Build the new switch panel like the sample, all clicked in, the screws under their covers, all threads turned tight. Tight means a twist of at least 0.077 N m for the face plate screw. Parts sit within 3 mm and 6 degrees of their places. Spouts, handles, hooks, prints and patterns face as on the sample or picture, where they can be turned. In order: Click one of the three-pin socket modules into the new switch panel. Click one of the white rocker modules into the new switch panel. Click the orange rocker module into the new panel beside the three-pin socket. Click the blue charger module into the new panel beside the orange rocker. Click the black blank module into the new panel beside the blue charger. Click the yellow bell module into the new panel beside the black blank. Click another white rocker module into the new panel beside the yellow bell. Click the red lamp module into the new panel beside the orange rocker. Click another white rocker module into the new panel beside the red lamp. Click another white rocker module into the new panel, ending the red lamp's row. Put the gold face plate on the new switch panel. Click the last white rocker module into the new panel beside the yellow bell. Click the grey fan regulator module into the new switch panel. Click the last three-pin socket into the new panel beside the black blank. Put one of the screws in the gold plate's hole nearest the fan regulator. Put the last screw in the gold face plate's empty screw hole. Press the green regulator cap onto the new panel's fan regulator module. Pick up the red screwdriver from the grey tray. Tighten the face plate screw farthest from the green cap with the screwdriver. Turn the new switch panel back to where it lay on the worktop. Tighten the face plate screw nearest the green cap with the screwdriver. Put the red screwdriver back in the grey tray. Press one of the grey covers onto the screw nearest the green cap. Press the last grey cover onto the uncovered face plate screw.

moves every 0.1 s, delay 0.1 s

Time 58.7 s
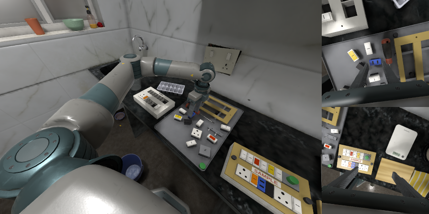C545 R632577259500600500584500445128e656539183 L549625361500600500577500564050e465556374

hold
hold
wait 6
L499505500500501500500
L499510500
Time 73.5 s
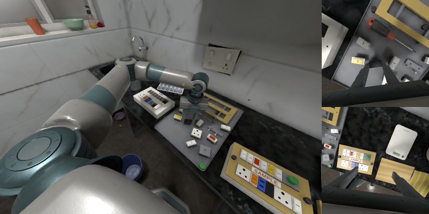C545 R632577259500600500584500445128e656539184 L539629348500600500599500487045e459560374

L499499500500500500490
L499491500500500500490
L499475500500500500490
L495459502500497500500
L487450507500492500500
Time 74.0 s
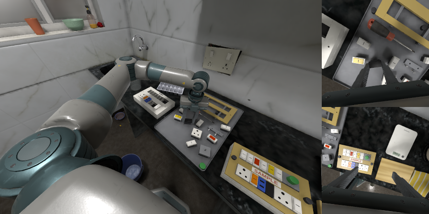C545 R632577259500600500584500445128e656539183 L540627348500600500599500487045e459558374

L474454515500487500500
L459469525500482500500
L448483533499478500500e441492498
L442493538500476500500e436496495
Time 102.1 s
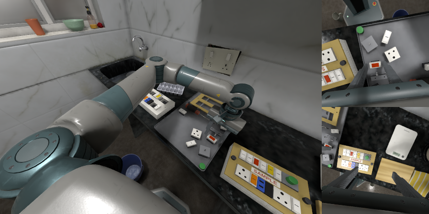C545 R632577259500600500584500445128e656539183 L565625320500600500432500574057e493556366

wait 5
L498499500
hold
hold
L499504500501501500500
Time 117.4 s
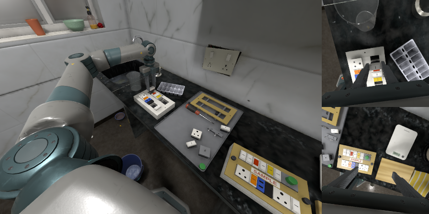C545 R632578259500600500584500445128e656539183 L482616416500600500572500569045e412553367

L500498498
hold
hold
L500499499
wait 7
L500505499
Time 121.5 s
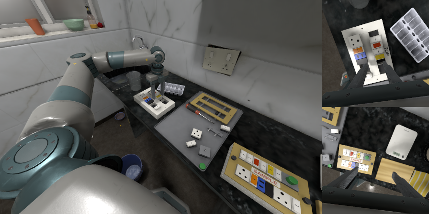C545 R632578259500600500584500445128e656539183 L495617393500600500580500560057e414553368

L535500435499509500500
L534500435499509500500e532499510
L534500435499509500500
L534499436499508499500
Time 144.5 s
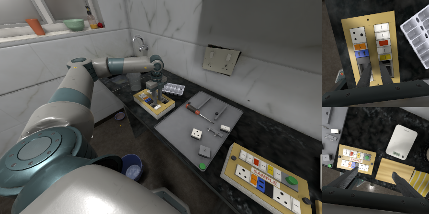C545 R632578259500600500584500445128e656539183 L494626390500600500573500569028e412558367

L500501499500500500513
hold
hold
L499501499
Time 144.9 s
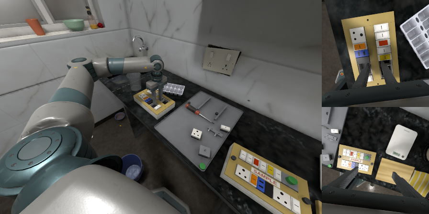C545 R632578259500600500584500445128e656539183 L494626390500600501573500569041e412558367

L499499499
L500486498499502500500
L504472496499505500516
L521469488500511500500
L539476477500517500500
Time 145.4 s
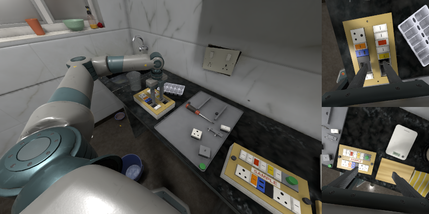C545 R632578259500600500584500445128e656539183 L494623389500600500574500567057e412557367

L554488469500521500500e549494516
L561494467500522500500
L562498466500521500500
L561499465500521500500
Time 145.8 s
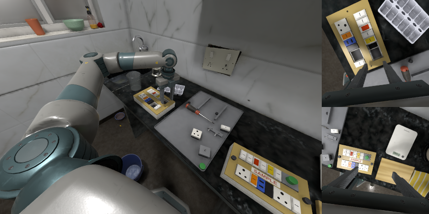C545 R632578259500600500584500445128e656539183 L512617380500600500588500548057e425554371

L561499465500521500500
L561499465500521500500
L562499465500521499500
L562499465499521499500e565498499
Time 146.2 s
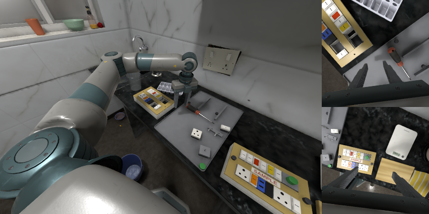C545 R632578259500600500584500445128e656539183 L530617370499600500596501528057e446554374

L562499465499521499500
L561499465500521499500
L561500465500521499500
L561499466500522499500
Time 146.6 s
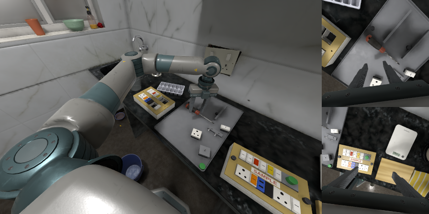C545 R632578259500600500584500445128e656539183 L553617357499600500600501501057e467553373

L561499466500522499500
L561500466500522499500
L561503466500522499500
L558507467500521499500
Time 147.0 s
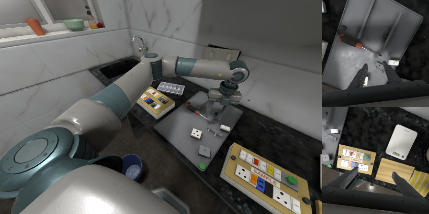C545 R632578259500600500584500445128e656539183 L571617347499600499598500479057e489554368

L546516473501518499500
L531522481501514499500
L515520490501509499500
L505513496
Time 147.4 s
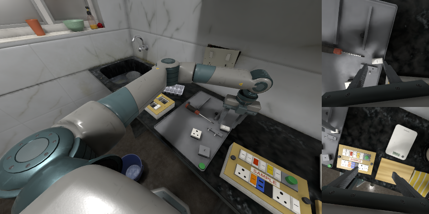C545 R632578259500600500584500445128e655539183 L589623337499600500590501456057e506556360

L500506500
hold
hold
hold
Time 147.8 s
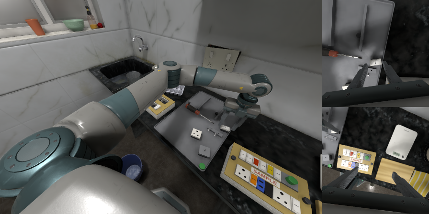C545 R632578259500600500584500445128e656539183 L590625337500600500589500454057e508558358

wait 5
L498499500
hold
hold
L500504500
L501509499499500500500
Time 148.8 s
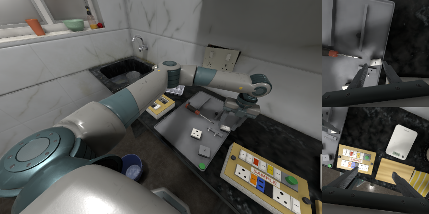C545 R632578259500600500584500445128e656539183 L590625337500600500589500454057e507558359

L501513499
L500513499
L499509500
hold
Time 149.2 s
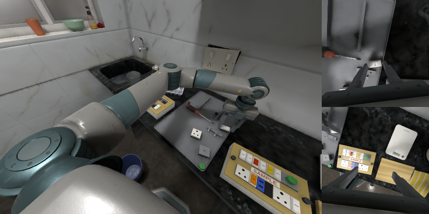C545 R632578259500600500584500445128e656539183 L590630337500600499589500454057e508560358

hold
hold
L499499499500500500460
L499499499500500500460
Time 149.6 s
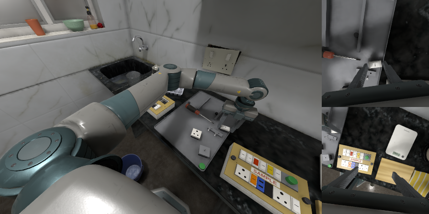C545 R632578259500600500584500445128e656539183 L590630337500600499589500454056e508561358

L499499499500500500460
L498499500500500500490
L498490500500500500490
L498474500501500500490
L494458503501497499500
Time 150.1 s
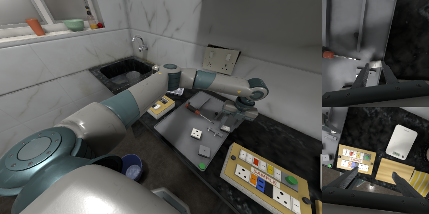C545 R632578259500600500584500445128e656539183 L590630337499600499589500454045e508561358

L486448508500492500500
L472454517500486500500
L457468527500481500500
L446483534500479500500
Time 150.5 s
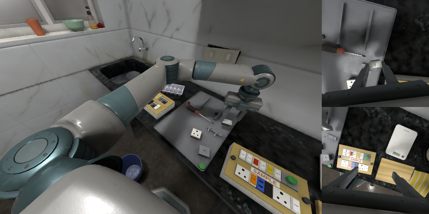C545 R632578259500600500584500445128e656539183 L587616339500600500592500461045e504552361

L439493538499478500500
L438497539499478500500
L438499539500478501500
L438499539500478501500
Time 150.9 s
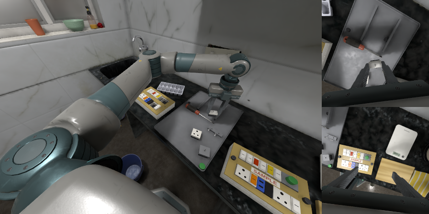C545 R632578259500600500584500445128e656539183 L571612350501600500598499482045e485551369

L438499539500478501500
L438499539500478500500
L438500539500478500500
L437500539500478501500e440500503
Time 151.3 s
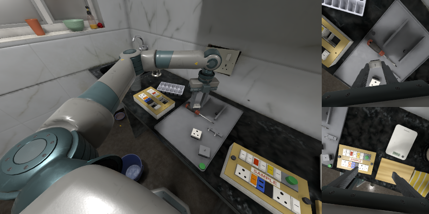C545 R632578259500600500584500445128e656539183 L551611363500600500600500507045e464551374

Re501502503 L438500539500478501500e442498499
L438499539500478501500
L438499539500477500500
L438499539500477500500
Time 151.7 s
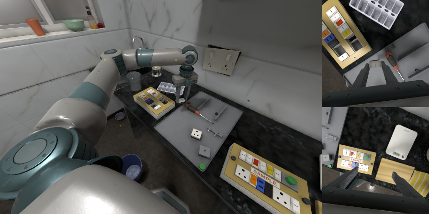C545 R632578259500600500584500445128e656540183 L531612376500600500595500532045e444552374

L438500539500477500500
L443504536500478501500
L452510530500480501500
L467512520501485501500
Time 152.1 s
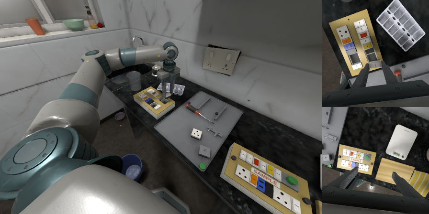C545 R632578259500600500584500445128e656539183 L509612391500600499581500559045e426552371

L482509511501491500500
hold
L498500500
L499499499
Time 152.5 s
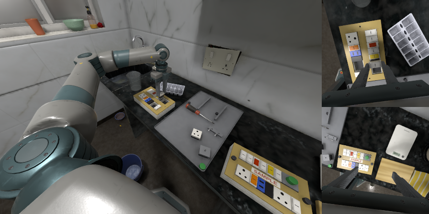C545 R632578259500600500584500445128e656539183 L500615396500600500572500569045e420554370

hold
hold
hold
L500499499
hold
hold
L500499499
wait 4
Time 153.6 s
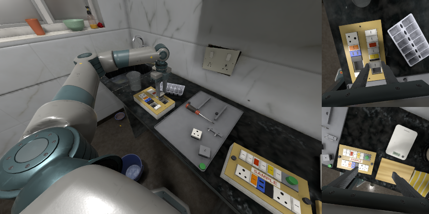C545 R632578259500600500584500445128e656539183 L500615396500600500572500569045e419554370

L500505499
L500510498
L500514498
L500514499
L500515500
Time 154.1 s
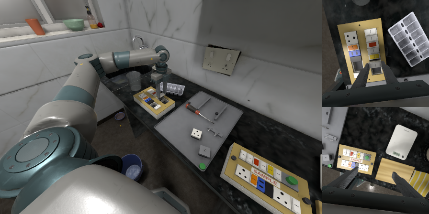C545 R632578259500600500584500445128e656539183 L501618396500600500572500569045e420555370

L500516500
L499518499e504506501
L499519499e501505500
L499516499
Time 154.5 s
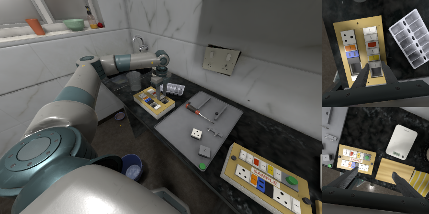C545 R632578259500600500584500445128e656539183 L501623396500600500572500569045e420557370

hold
hold
hold
hold
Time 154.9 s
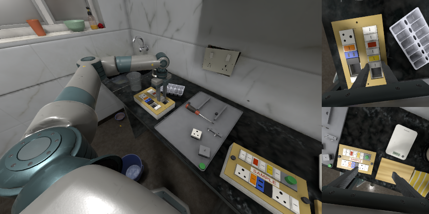C545 R632579259500600500584500445128e657540184 L501625397500600500572500569045e420558371

hold
L499505499
L499501499
L499500499
L499500499500500500512
hold
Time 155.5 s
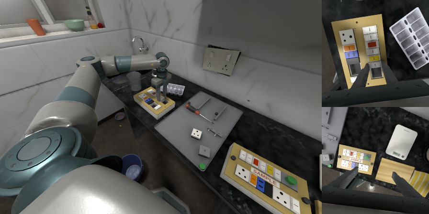C545 R632578259500600500584500445128e657540183 L501625396500600500572500569045e420557370

hold
hold
L499499499
L499492499
L499486499
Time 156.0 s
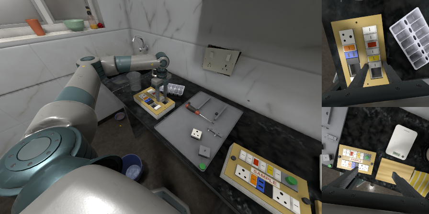C545 R632578259500600500584500445128e656539183 L501625396500600500572500569057e420557370

L498485500
L497490501
hold
hold
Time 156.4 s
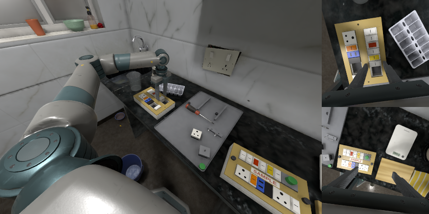C545 R632578259500600500584500445128e656540183 L500621397500600500572500569057e419556370

hold
L499499500500500500460
L499499499500500500460
L499499499500500500460
L500499499500500500487
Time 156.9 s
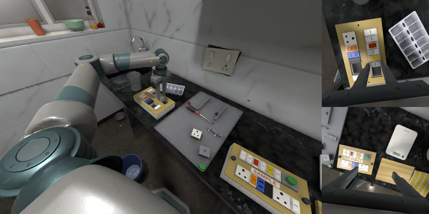C545 R632578259500600500584500445128e656540183 L500621397500600500572500569027e419556370

L500501499
L500507499
L499514499
L499519499
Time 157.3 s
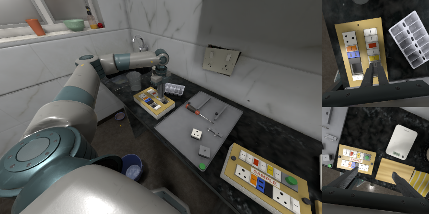C545 R632578259500600500584500445128e656540183 L500622397500600500572500569014e419556370

L499521499
L499521499
hold
hold
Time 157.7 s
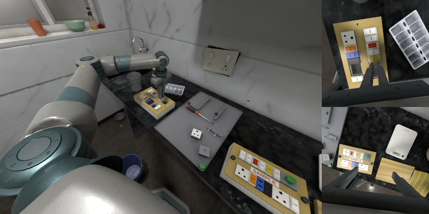C545 R632578259500600500584500445128e657540184 L501624398500600501572499569014e420558371

hold
hold
hold
L498509499
L499497499
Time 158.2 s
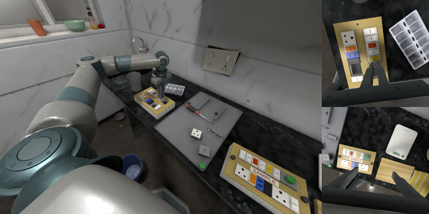C545 R633579260500600500584500445128e657540185 L501624398500600501572500569014e420558371

L500483496499499500500
L504472491500498499540
L513470474500496499540
L522480457500494500525e513490505
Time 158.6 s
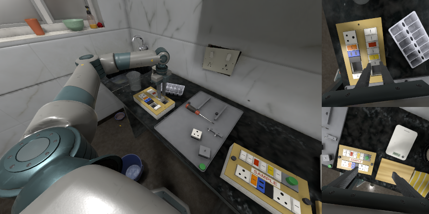C545 R632578259500600499584500445128e656539183 L501620396500600500571501570032e420556369

L529491445500493500500
L533497441500493500500
L533499440500493500500
L533499440499493500500
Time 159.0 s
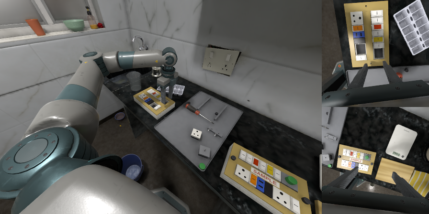C545 R632578259500600500584500445128e656539183 L511615378500600500565500576057e425553371

L532499440499493500500
Re500500501 L533499440499493500500e542498506
L533500440500493500500e545497506
L533500440500493500500e551498504
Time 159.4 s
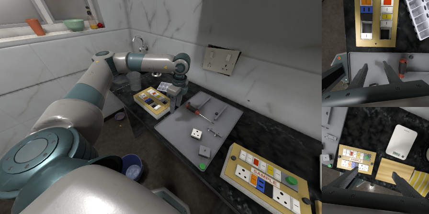C545 R632578259500600500584500445128e656539183 L522615359499600500559500581057e437553374

L532499439499492499500e552500502
L532500439499492499500e557499499
L532500439499493499500
L532500440499493500500
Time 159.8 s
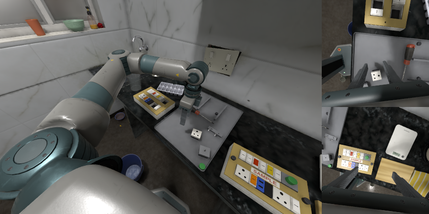C545 R632578259500600500584500445128e656539183 L533615339500600500552500586057e454552375

L532500440499493500500
L532501441500493500500
L531508442500493499500
L529515445500493499500
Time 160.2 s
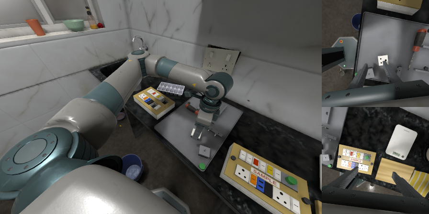C545 R632578259500600500584500445128e656539183 L544615319499600500544500590057e475552372

L522524458499494499500
L514527472499495500500e530517488
L506522487
L501514495
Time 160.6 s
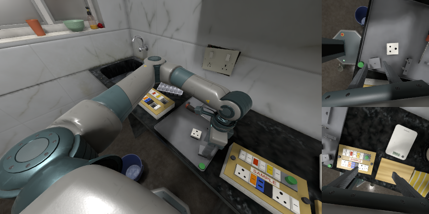C545 R632578259500600500584500445128e656539183 L551622306499600500539500592057e492556367

L499506499500500499500
L499502499
hold
hold
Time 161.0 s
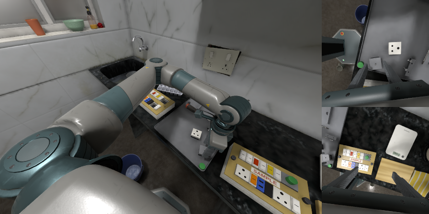C545 R632578259500600500584500445128e656539183 L552625305500600500538500593057e493558366

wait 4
L498500500
hold
hold
L499505500
L499510500
L499514500500499500500
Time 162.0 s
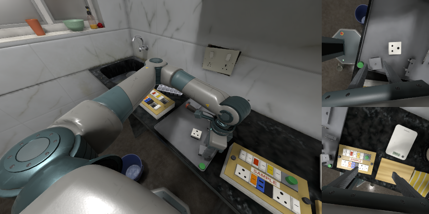C545 R632578259500600500584500445128e656539183 L552626305500600500538500593057e493558366

L499514500
hold
L499504500
hold
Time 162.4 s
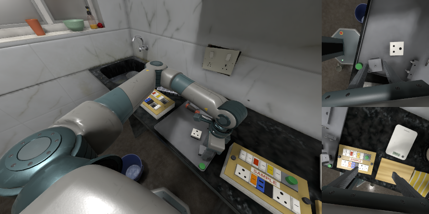C545 R632578259500600500584500445128e656539183 L552630305500600500537500593057e493561366

hold
L499500499500500499460
L499500500500500499460
L499500500500500500460
L499499500
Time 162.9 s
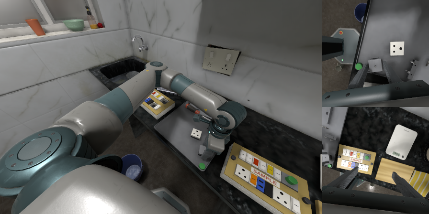C545 R632578259500600500584500445128e656539183 L552631305500600500537500593057e493562366

hold
L498499499500500500460
L498499499500500500490
L498499500500500500490
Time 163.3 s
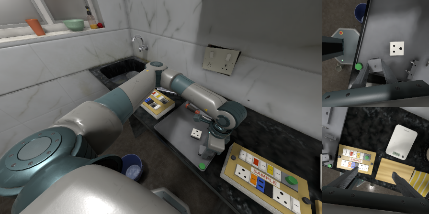C545 R632578259500600500584500445128e656539183 L552631305500600500537500593045e493562366

L499490500500500500490
L499473500
L497457505500501500500
L492448513500503500500
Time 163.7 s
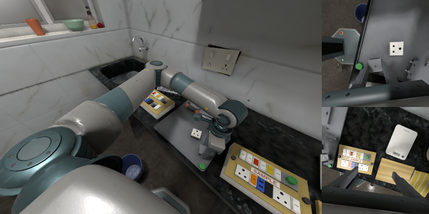C545 R632578259500600500584500445128e656539183 L552629305500600500537500593045e493560366

L484454527500505500500
L474468543500507500500
L468483555500508500500
L464493562500509500500
